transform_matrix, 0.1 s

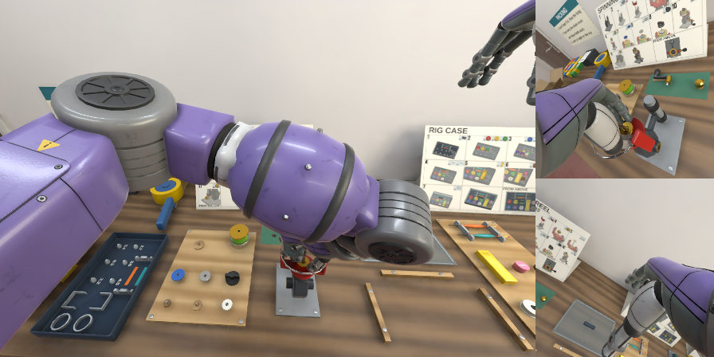R 530 -325 458, 0 0 -100, 100 0 0, 96, tips 15 -12 123, 21 106 124, 4 106 125, -13 107 122. L 424 -54 163, 0 0 -100, -69 -73 0, 19, tips 14 -30 124, 23 -64 125, 6 -65 124, -10 -40 63. Base. Head 3 34. Camera 179 4 519, 82 4 -56, 5 -100 0
right matrix: 0.000 1.000 0.003 0.530 1.000 0.000 0.000 -0.325 0.000 0.003 -1.000 0.458; gripper: 0.096; thumb: 0.015 -0.012 0.123; index: 0.021 0.106 0.124; middle: 0.004 0.106 0.125; ring: -0.013 0.107 0.122
left matrix: 0.727 -0.687 0.004 0.424 -0.687 -0.727 0.000 -0.054 0.003 -0.003 -1.000 0.163; gripper: 0.019; thumb: 0.014 -0.030 0.124; index: 0.023 -0.064 0.125; middle: 0.006 -0.065 0.124; ring: -0.010 -0.040 0.063
base: 0.000 0.000 0.000
head: 0.050 0.600

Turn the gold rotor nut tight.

right matrix: 0.000 1.000 0.003 0.531 1.000 0.000 0.000 -0.325 0.000 0.003 -1.000 0.458
left matrix: 0.383 -0.924 0.000 0.424 -0.924 -0.383 -0.002 -0.052 0.002 0.001 -1.000 0.161; gripper: 0.003; thumb: 0.016 -0.041 0.121; index: 0.023 -0.060 0.124; middle: 0.006 -0.061 0.124; ring: -0.010 -0.040 0.061
head: 0.051 0.602
